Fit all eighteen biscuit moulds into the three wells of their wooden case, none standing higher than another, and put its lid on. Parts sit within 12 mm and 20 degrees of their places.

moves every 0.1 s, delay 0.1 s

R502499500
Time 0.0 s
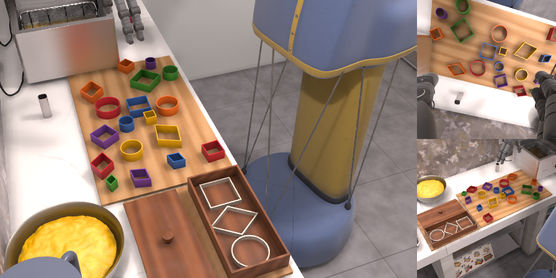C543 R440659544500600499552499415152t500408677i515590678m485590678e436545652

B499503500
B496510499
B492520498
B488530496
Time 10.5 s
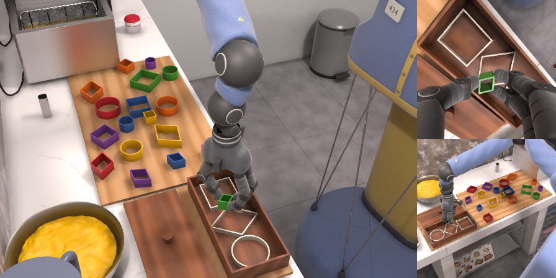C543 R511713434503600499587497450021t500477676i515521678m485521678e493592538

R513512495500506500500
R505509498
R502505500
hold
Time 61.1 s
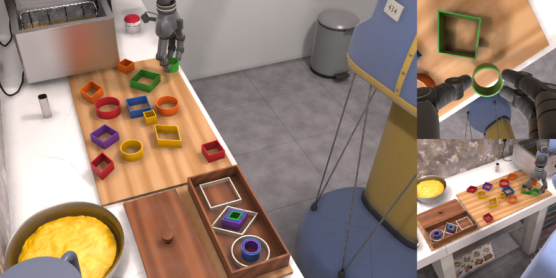C543 R469715584500600501535499594046t500465676i515533678m485533678e511600674

R518496446499504499500e477488463
R518499446499504499500e477489461
R518498446499503499500e478491460
R518498446498503500500e480493459
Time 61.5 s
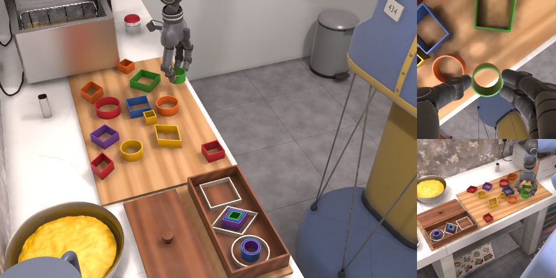C543 R475713564502600501540498592046t500465676i515533678m485533678e503595661

R518499447498504500500e481495458
R518498446498504500500e482495457
R518499445498504499500e483497455
R518498445498504499500e485497455
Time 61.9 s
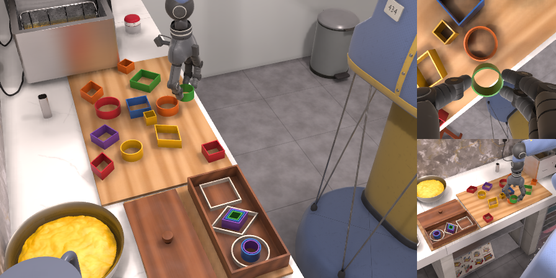C543 R483713538502600499545500589046t500465676i515533678m485533678e492590636

R518499446499504499500e486498454
R518499446498504500500e488499454
R518499446498504500500
R518498446498504499500
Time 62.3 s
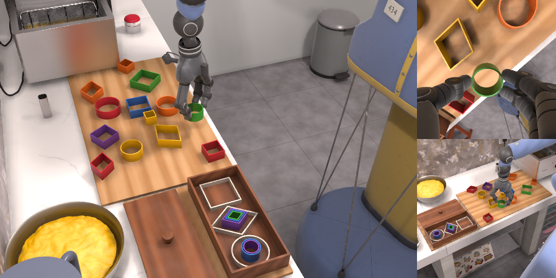C543 R490713514503600497551501586046t500465676i515533678m485533678e487589615

R518499446499504499500
R518498446499503500500e495501449
R518499446498503500500e497502451
R518498446498504500500e498505453
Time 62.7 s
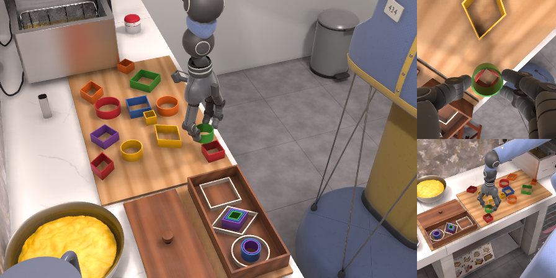C543 R497713491504600496555501583046t500465676i515533678m485533678e484589592

R518499447499504499500e500505452
R518499446499504499500
R518499446498504500500
R518499446498504500500
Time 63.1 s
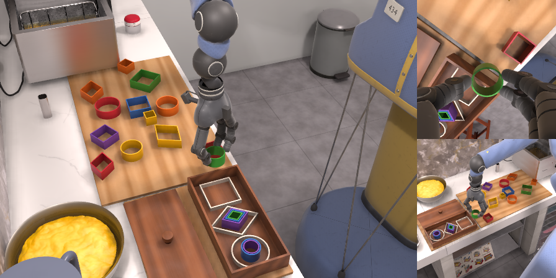C543 R503713471505600495560501580046t500465676i515533678m485533678e484590576

R518499446498504500500e508506452
R518499445498504500500
R519498446498503500500
R519498446499503499500
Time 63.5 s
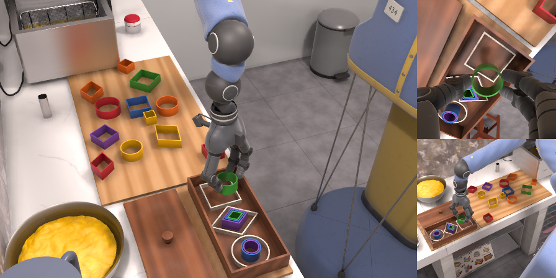C543 R511713445505600493565502576046t500465676i515533678m485533678e489593550

R518499446499504499500
R517500447498504500500e517507454
R516501452498504500500
R514502460
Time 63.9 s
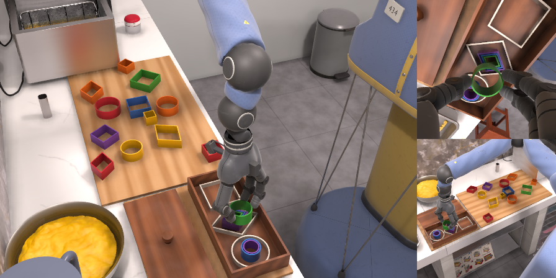C543 R518714422507599492569502573046t500465676i515533678m485533678e496596530

R511505469499502500500
R507507482
R503508494
R501504499
